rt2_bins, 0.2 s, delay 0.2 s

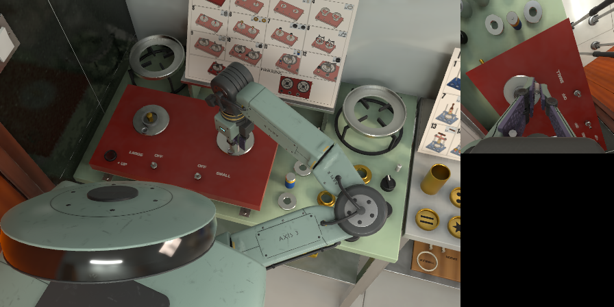R 571 42 899, 0 0 -100, -95 31 0, 9. Base. Camera 32 -237 1918, 43 24 -87, 41 -91 -5

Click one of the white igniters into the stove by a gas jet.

0 130 131 125 129 127 131 255 128 128 128
